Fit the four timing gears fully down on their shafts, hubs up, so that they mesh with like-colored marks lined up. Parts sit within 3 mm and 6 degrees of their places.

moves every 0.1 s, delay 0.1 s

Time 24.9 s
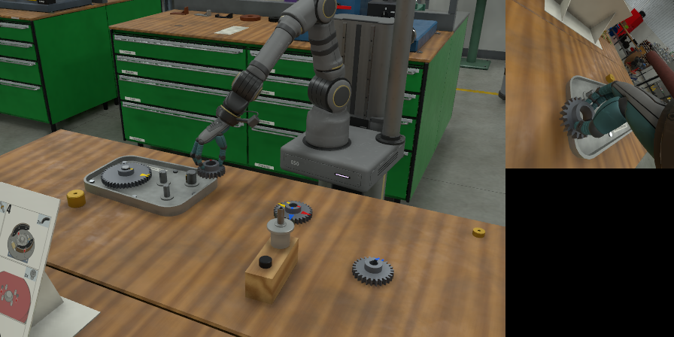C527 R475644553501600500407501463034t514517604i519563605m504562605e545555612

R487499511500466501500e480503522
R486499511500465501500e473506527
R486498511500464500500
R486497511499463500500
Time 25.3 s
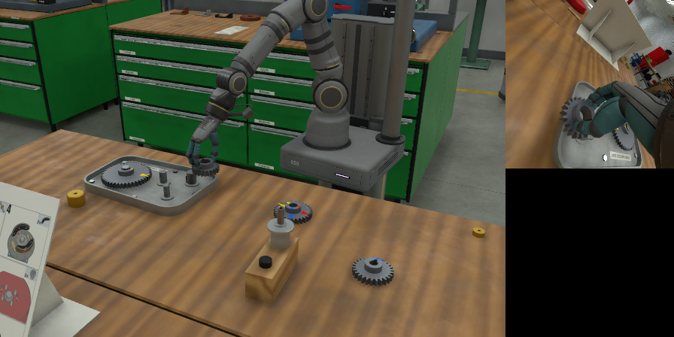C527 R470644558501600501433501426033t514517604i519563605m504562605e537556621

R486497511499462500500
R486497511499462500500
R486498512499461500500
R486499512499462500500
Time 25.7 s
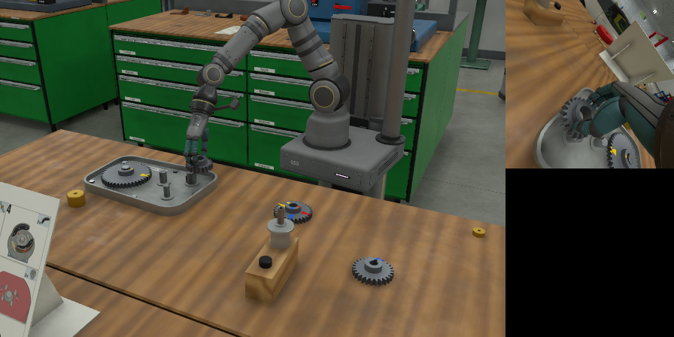C527 R466643561501600500465500406033t514517604i519563605m504562605e528561630

R486500512499463500500
R487502511500466500500
R490504509500472500500
R493507506500480500500
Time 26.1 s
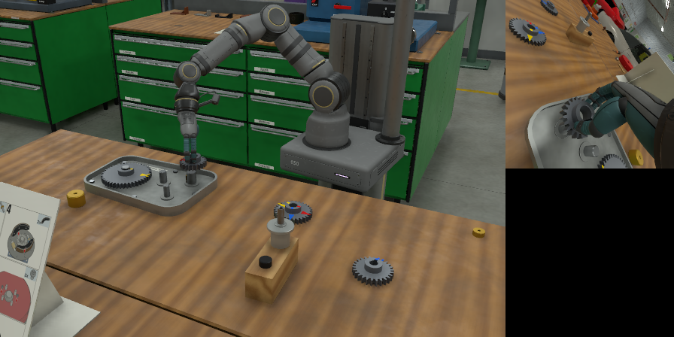C527 R461644565501600500510500401034t514517604i519563605m504562605e513573638

R497506503500488500500
hold
R500500500
hold
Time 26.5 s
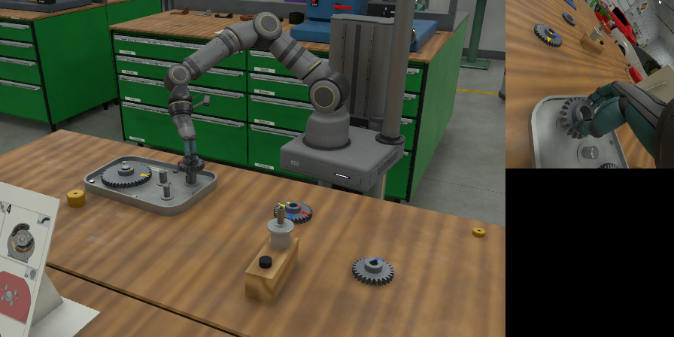C527 R460646566501600500521499402034t514517604i519563605m504562605e510577638

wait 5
R501498499
hold
hold
hold
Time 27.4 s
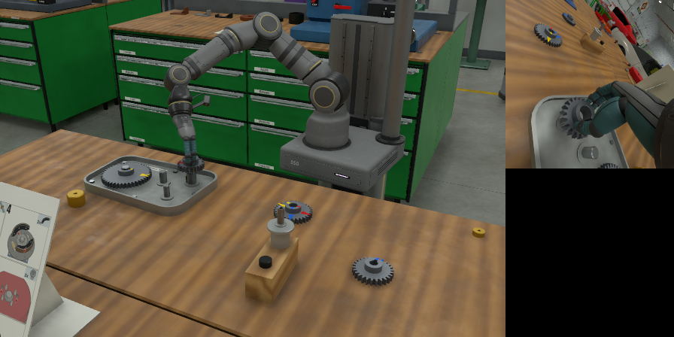C527 R460646566501600500521500402034t514517604i519563605m504562605e510577638

R500499500
R500503500500501500500
R499507501
R499511501
R499513501500501500500
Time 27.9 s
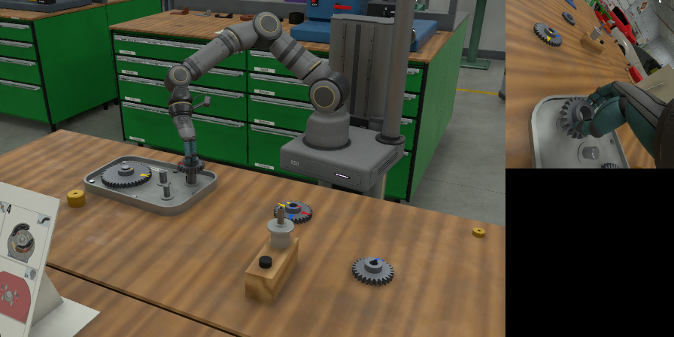C527 R460647566501600500520500402034t514517604i519563605m504562605e509577638

R500514500
R500514500
R500514499
R500514500
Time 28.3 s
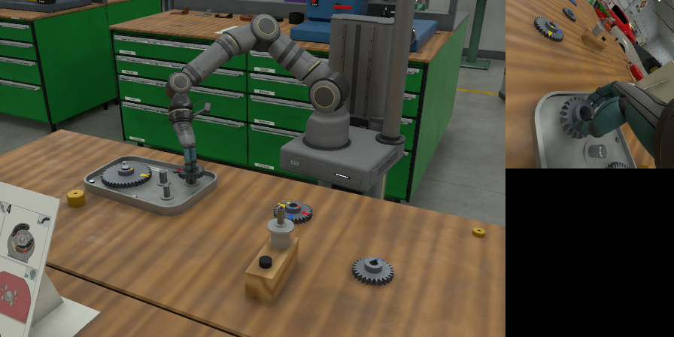C527 R460652566501600500519500402034t514517604i519563605m504562605e508579638

R500513500
R501511500
R501506499
hold
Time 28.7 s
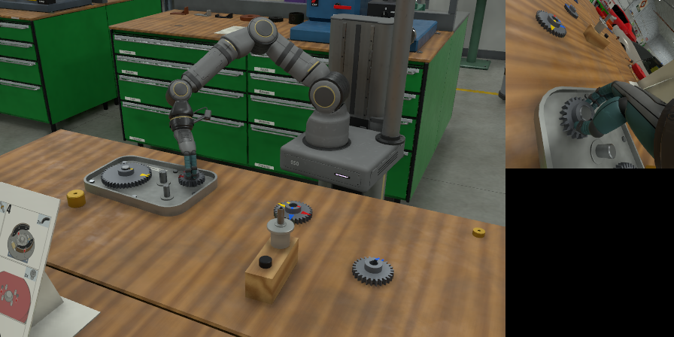C527 R460657566501600500519500402033t514517604i519563605m504562605e507581638

hold
Rt501522494i498484496m500492498
Rt500508499i499495500m500497500
R500499500t500499500i500501500m500501500
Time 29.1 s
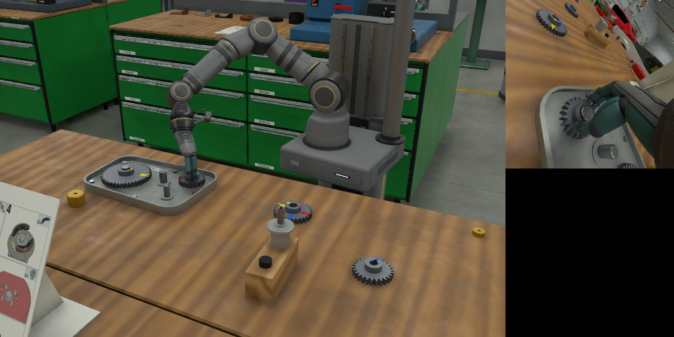C527 R460657566501600500519500402034t514516604i518563605m504562605e507581638

Rt500499500i501501500m500501500
Rt500499500i501502500m500502500
R500499500t500498500i500502500m500502500
Rt500494500i500505500m500506500
Rt499493500i499506500m500507500
Rt499495500i499504500m500505500
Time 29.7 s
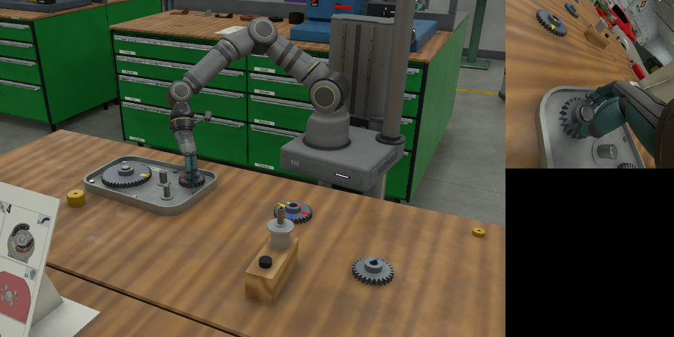C527 R460657566501600500519500402044t514511605i519568605m503567605e507581638

Rt499498500i499501500m500501500
hold
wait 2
R500493499
R500485499
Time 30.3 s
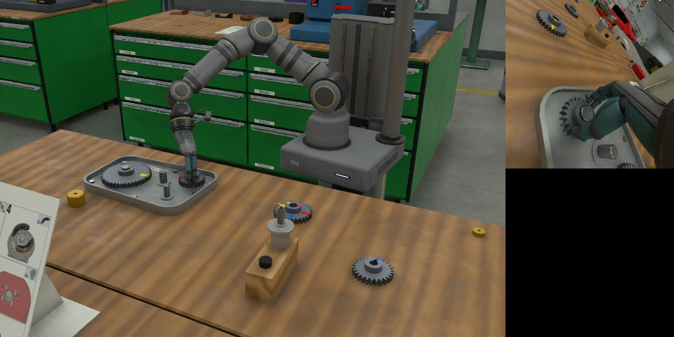C527 R460657566501600500519500402050t513508605i518571605m503570605e507581638

R504477496500501500500t500505500i500497500m500498500
R510474491500503500500t500502500i500499500m500499500
R522477479500506500500t500506500i500496500m500498500
R534482468500509500500t500499500i501500500m500501500
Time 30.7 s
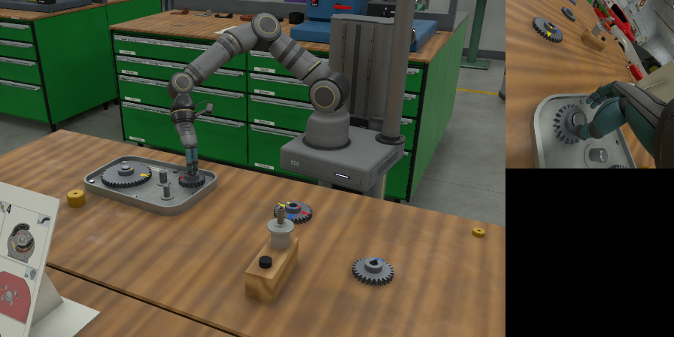C527 R462650565501600500517500402046t513510605i518569605m503569605e509577638

R544490459500512500500i500501500
R549495454500513500500i500501500m500501500
R551498453500514500500
R552499452500514500500
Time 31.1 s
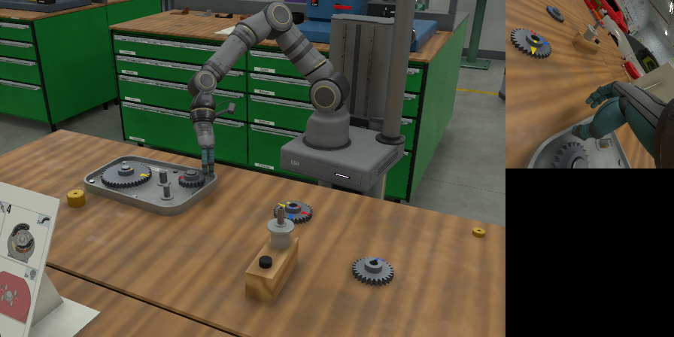C527 R476646551500600500504500400047t513510605i518569605m503569605e517569633

R552500452500514500500
R552500452500514500500
R552500452500513500500
R552500452500514500500
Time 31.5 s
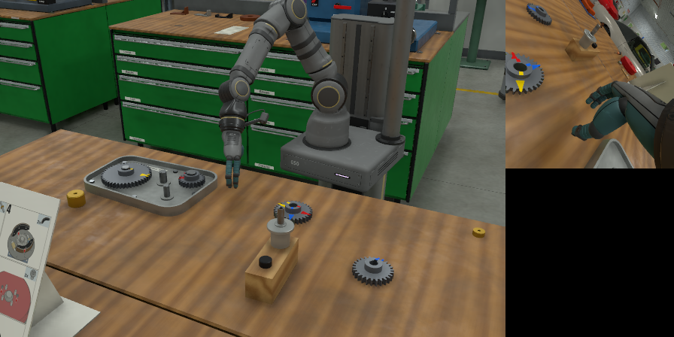C527 R496646533500600500486500401047t513510605i518569605m503569605e529560619

R551500453500514500500
R550499453499514500500
R550498453499513500500
R550498453499513500500
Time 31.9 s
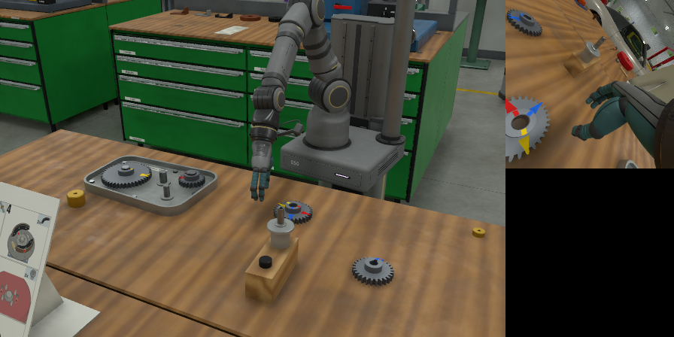C527 R510647520500600500472500404047t513510605i518569605m503569605e537558609

R551499453499513500500
R552499453500514500500e529509465
R553500453500514500500
R552499452500514500500
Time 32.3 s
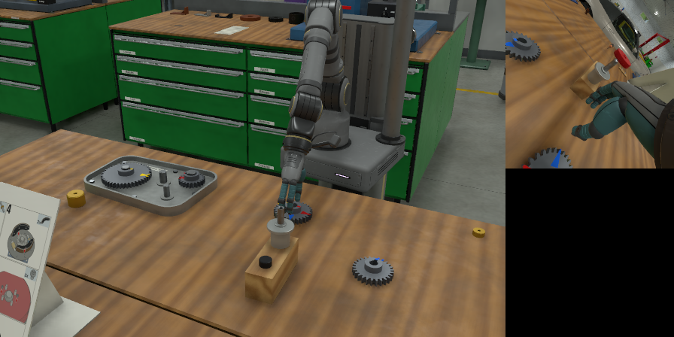C527 R529646502500600501456501410047t513510605i518569605m503569605e550561594

R552500452499514500500
R552500452499514500500
R552500452499514500500
R551501453499514500500
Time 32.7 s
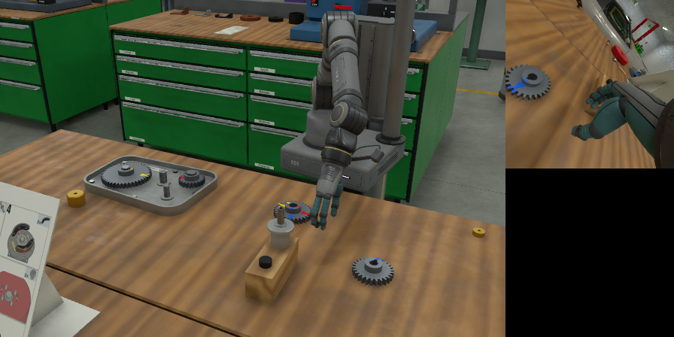C527 R547646486500600500442500419047t513510605i518569605m503569605e559568581

R549506456500513500500
R544511460500512500500
R533515470499509500500
R520516481
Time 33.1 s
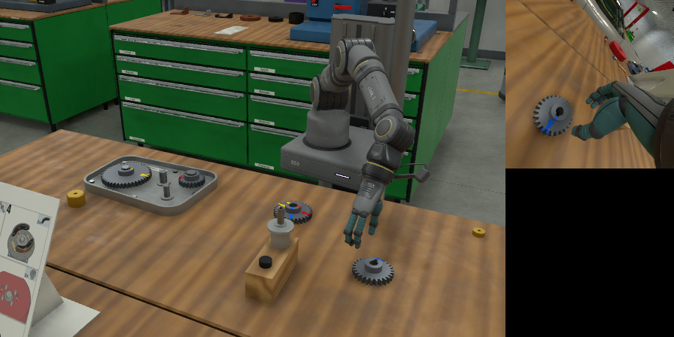C527 R562650472500600501431501428047t513510605i518569605m503569605e567584568

R509512491499502500500
hold
hold
hold
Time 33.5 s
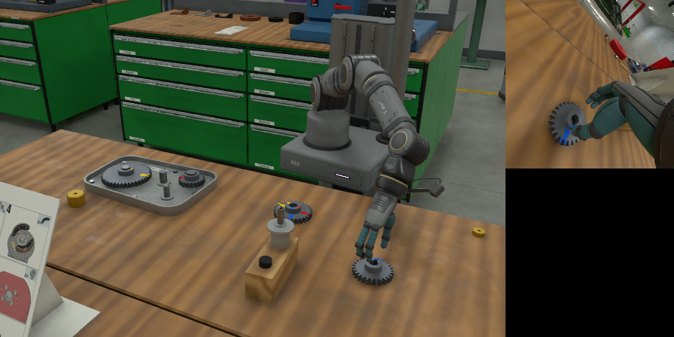C527 R564653469500600500429500429047t513510605i518569605m503569605e568588566

hold
hold
hold
R498499501
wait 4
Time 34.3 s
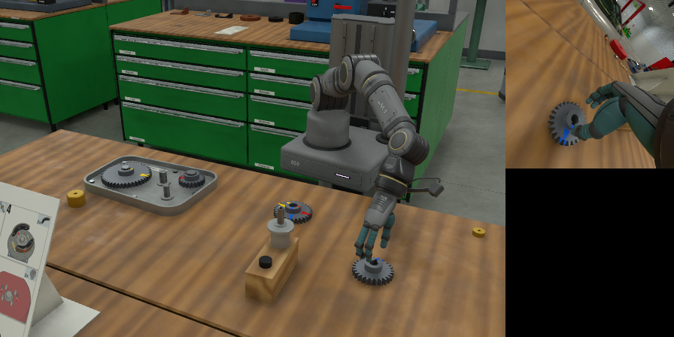C527 R564653470500600500430500429047t513510605i518569605m503569605e568588566

R499505501500501500500t500501500i500499500
R500511502t500507500i500496500m500498500
R500517502t500502500i500498500
R500519502t500506500i500496500m500497500
R500518501t500501500i500498500
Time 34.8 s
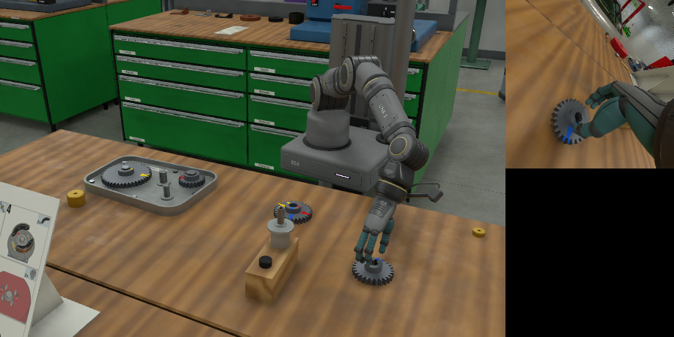C527 R564657470500600500429500430041t513513605i518566605m504568605e569590565

R499515501t500505499i500496499
R499510501t500499500i500499500m500498500
hold
hold
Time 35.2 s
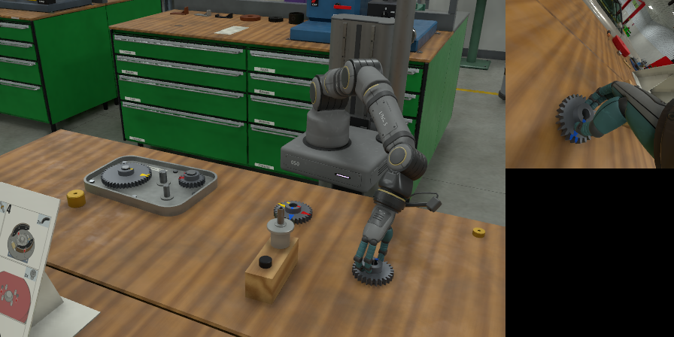C527 R564662470500600500429500430037t513515605i518564605m504565605e569591565

Rt500502500i500498500m500497500
R500499500t500505500i500495500m500495500
Rm500495500
Rt500505500i501500500m500495500
Rt500499500i500501500m500495500
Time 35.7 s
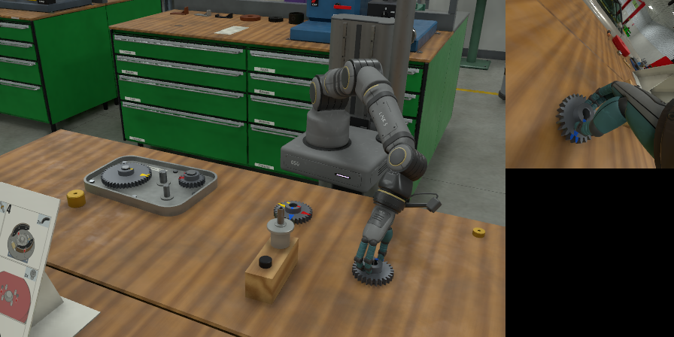C527 R564662470500600500429500430032t513517605i518563606m504561606e569591565

Rt501511498i500492499m500497499
Rt502521494i499484496m500494497
Rt501519495i499487497m500495498
Rt502520495i499487497m500494498
Rt503522493i499486496m500493498
Ri499485496
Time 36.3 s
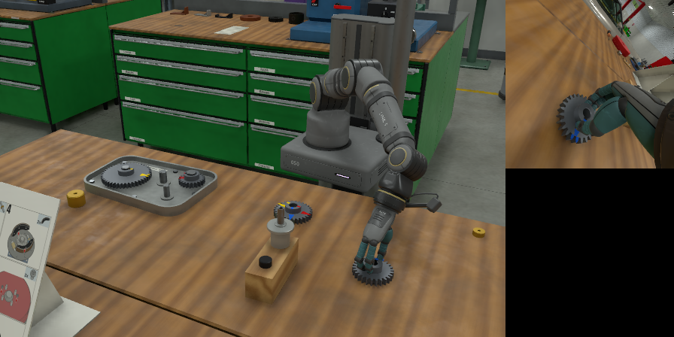C527 R564662470500600500429500430029t512519604i518561605m503560605e569591565

hold
Rm501493498
hold
hold
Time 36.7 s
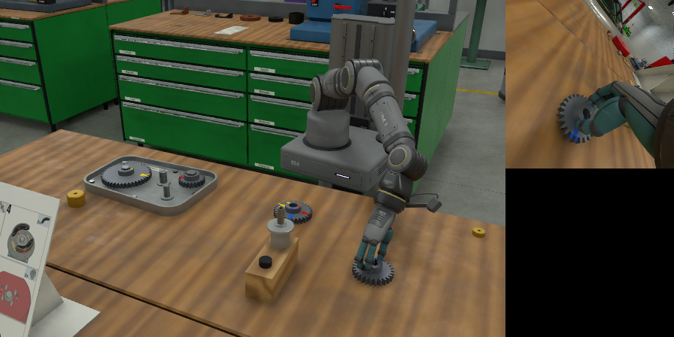C527 R564662470500600500429500430028t512519604i518561605m503559605e569591565

hold
R499498500
R499497500
R499496500
R499494501
R499492501t502525492i499483495m501492497
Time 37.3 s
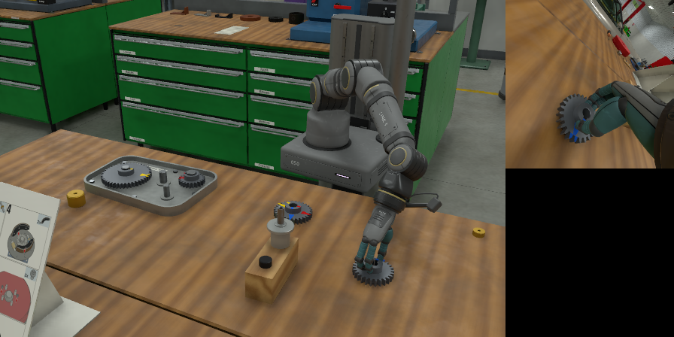C527 R564661470500600500429500430028t513519604i518561605m503559605e569591565

R499484501t503527490i499481494m501491497
R499476501t503528490
R497465503
R493458507500499500500
